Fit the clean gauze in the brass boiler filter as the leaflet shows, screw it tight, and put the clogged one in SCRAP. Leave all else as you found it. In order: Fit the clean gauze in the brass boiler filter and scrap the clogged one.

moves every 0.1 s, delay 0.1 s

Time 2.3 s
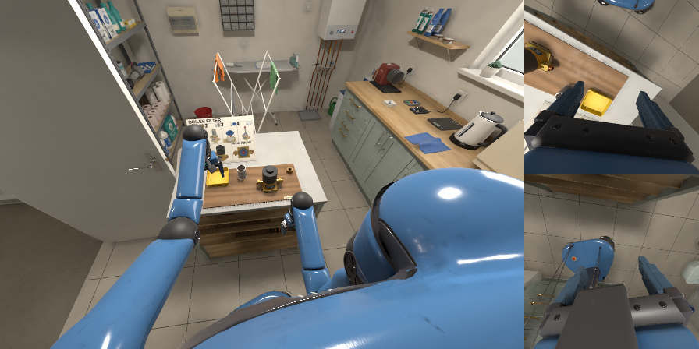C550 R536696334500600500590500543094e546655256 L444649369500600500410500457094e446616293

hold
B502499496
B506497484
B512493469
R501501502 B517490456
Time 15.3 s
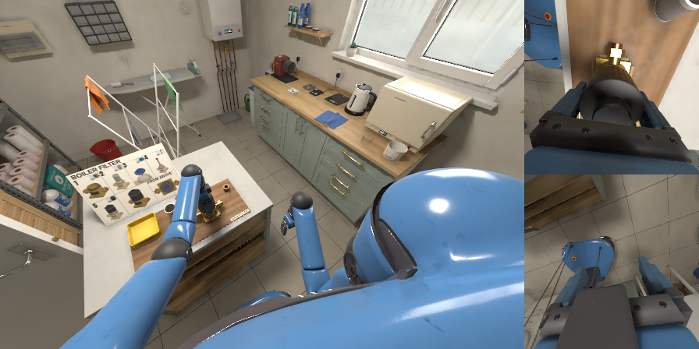C550 R536696334500600500590500543094e546655256 L430691362500600500431500573087e440628283

L500499500500448500500
L500499500501448500500
L500499500501447500500
L500499500501447500500
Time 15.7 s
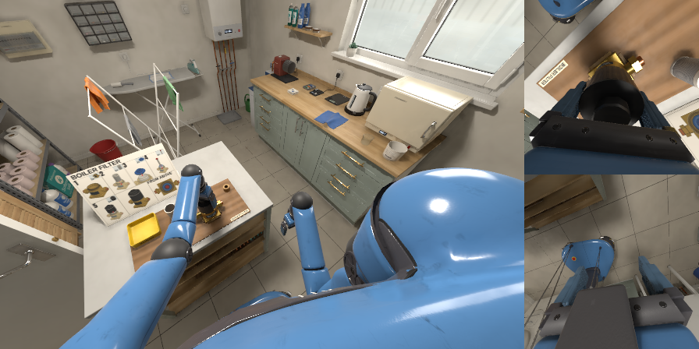C550 R536696333500600500590500543094e546655256 L430691362500600500400500502087e440628283

L500499500501447500500
L500499500500447500500
L500499500500447500500
L500499500501448500500
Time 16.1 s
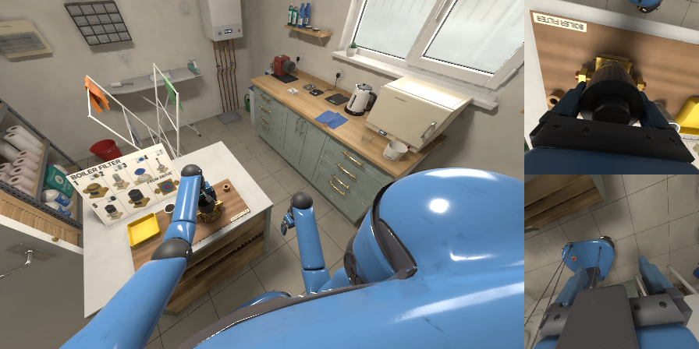C550 R536696334500600500590500543094e546655256 L430691362500600500423500436087e440628283

L500499500501448500500
L500499500500447500500
L500499500501447500500
L500499500501447500500
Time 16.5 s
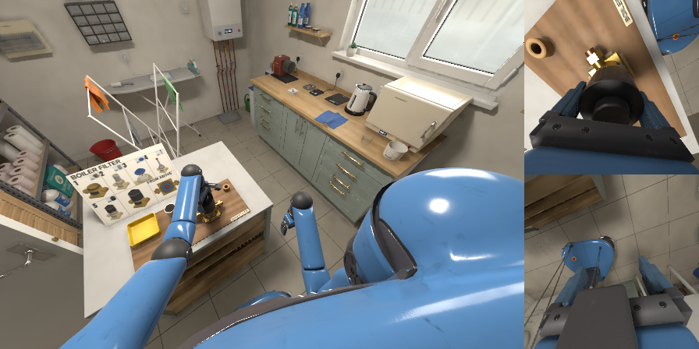C550 R536696333500600500590500543094e546655256 L430691362500600500502500400087e440628283

L500499500501448500500
L500499500501448500500
L500499500501447500500
L500499500501447500500
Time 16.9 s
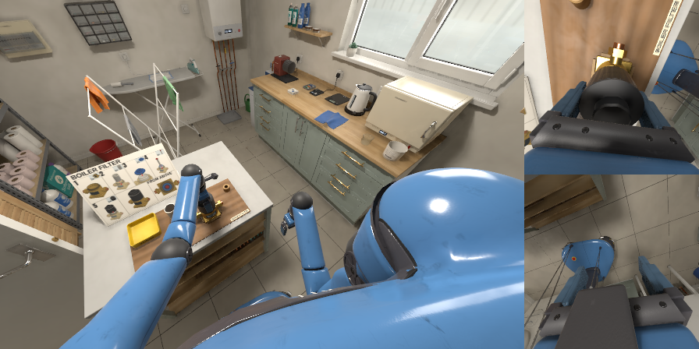C550 R536696333500600500590500543094e546655256 L430691362500600500566500425087e440628283

L500499500501451501510
L500499500500469501500
L500499500500488500500
L500499500501497501500
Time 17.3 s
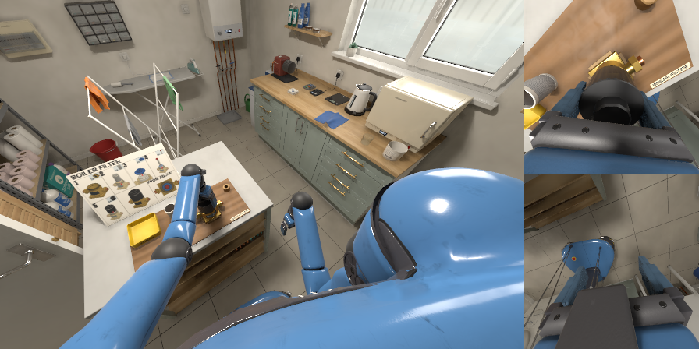C550 R536696333500600500590500543094e546655256 L430691362500600500598500482087e440628283

L500499500501503501500
L500500499500522500500
L500500499499542500500
L500500500499551500500
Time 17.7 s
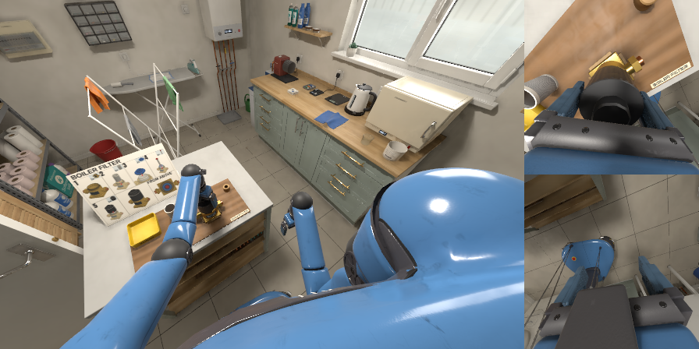C550 R536696334500600500590500543094e546655256 L430690362500600501596501471094e440628283

L500500500500553500500
L500500500500553500500
L500500499500553500500
L500499500500553500500
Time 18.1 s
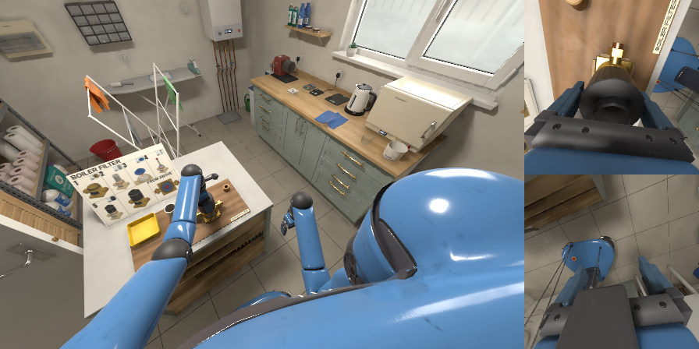C550 R536696333500600500590500543094e546655256 L430691362499600500537500407094e440628283

L500499500500553500500
L500499500500552500500
L500500499499552500500
L500500499499553500500
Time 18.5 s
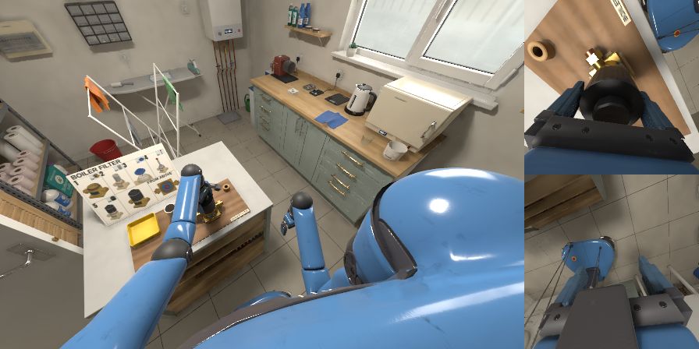C550 R536696334500600500590500543094e546655256 L430690362500600501469500405094e440628283

L500500500500553500500
L500500500500553500500
L500500500500553500500
L500499500500552500500
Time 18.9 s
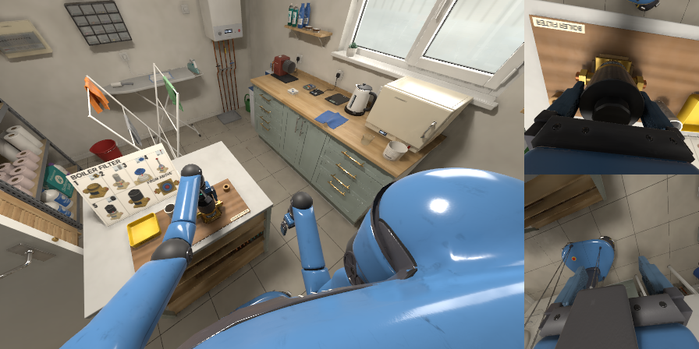C550 R536696333500600500590500543094e546655256 L430691362500600500410500457094e440628283

L500499500500552500500
L500500500500553500500
L500500500500553501500
L500500500500552501500
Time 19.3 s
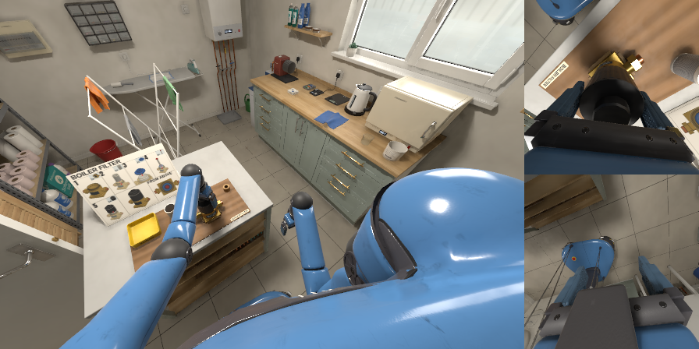C550 R536696334500600500590500543094e546655256 L430691362500600500410500544094e440628283

L500500499500552500500
L500499499500553500500
L500499500500553500500
L500500500500553500500
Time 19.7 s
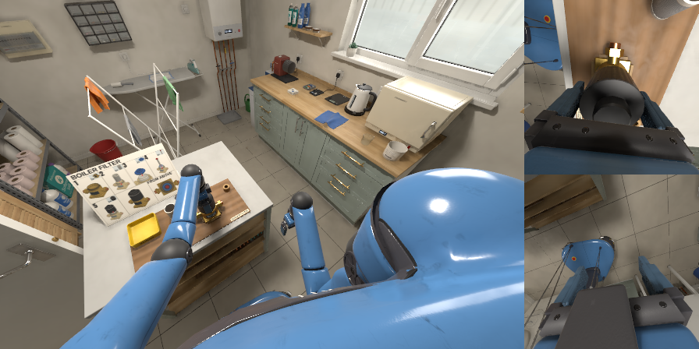C550 R536696333500600500590500543094e546655256 L430690362500600500460499591094e440628282

L500500500500553500500
L500500500500552501500
L500499500500549501460
L500500499500531500460
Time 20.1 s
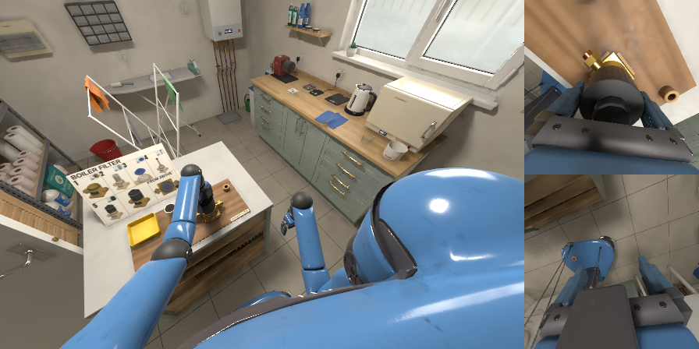C550 R536696333500600500590500543094e546655256 L430691362499600500546500589094e440628283

L500500500500512500460
L500500500500503500500
L500499500500501500490
L500499500500500500490
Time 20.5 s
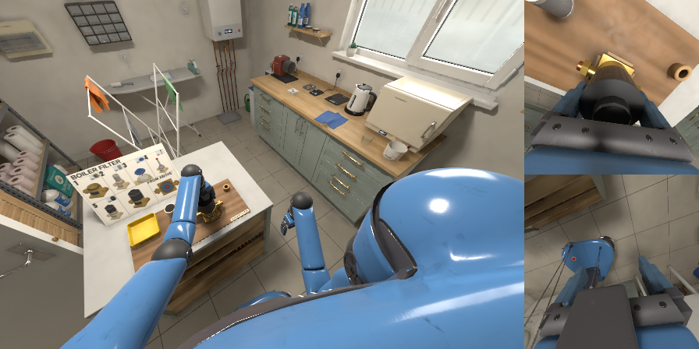C550 R536696334500600500590500543094e546655256 L430691362500600500563500578087e440628283

L500499500500499500490
hold
L500499500500500500500
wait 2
L500499500500478500500
